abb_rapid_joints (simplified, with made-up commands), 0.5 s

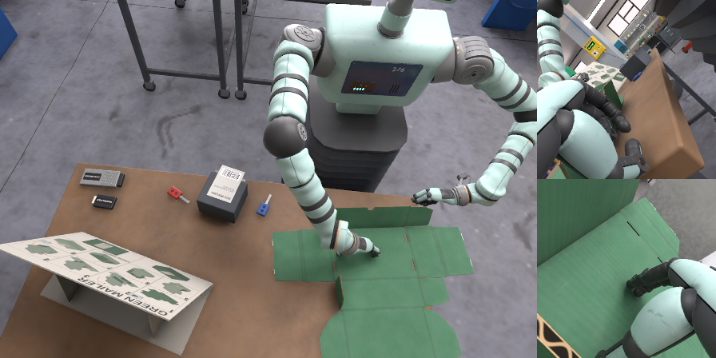R joints 100 30 -128 80 1 28 69, 479 -22 13, 1 3 -100, -8 100 3, 81, tips 13 -11 103, 17 89 104, 3 90 105. L joints 7 64 -33 112 143 -53 -79, 309 181 20, 4 -53 -85, -7 85 -53, 3, tips 15 -28 90, 15 -51 91, 5 -36 63. Torso joints 251. Base. Camera 849 -314 1023, -52 2 -86, -3 100 4
T_ROB_R: MoveAbsJ [100.5,29.9,-128.4,79.9,0.5,27.7,68.8], v10, fine, tool0;
T_ROB_R: g_MoveTo 80.6;
T_ROB_R: Set_thumb [12.8,-10.6,103.2];
T_ROB_R: Set_index [17.4,88.8,104.3];
T_ROB_R: Set_middle [3.5,89.6,105.5];
T_ROB_L: MoveAbsJ [7.2,63.8,-33.2,111.6,142.6,-52.9,-79.2], v10, fine, tool0;
T_ROB_L: g_MoveTo 3.2;
T_ROB_L: Set_thumb [14.6,-27.7,90.2];
T_ROB_L: Set_index [15.0,-50.7,91.4];
T_ROB_L: Set_middle [5.3,-36.2,62.7];
Set_torso [251.4];
Set_base [0.0,0.0,0.0];

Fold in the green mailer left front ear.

T_ROB_R: MoveAbsJ [100.8,28.1,-129.9,78.7,0.3,27.9,70.0], v20, fine, tool0;
T_ROB_R: Set_thumb [13.2,-9.8,103.6];
T_ROB_R: Set_index [17.4,88.8,104.6];
T_ROB_R: Set_middle [3.4,89.7,107.0];
T_ROB_L: MoveAbsJ [10.4,63.8,-33.2,109.4,142.6,-53.2,-76.7], v50, fine, tool0;
T_ROB_L: g_MoveTo 3.4;
T_ROB_L: Set_thumb [14.7,-27.5,90.3];
T_ROB_L: Set_index [15.0,-51.0,91.3];
T_ROB_L: Set_middle [5.2,-36.6,61.9];
Set_base [0.1,0.1,0.0];
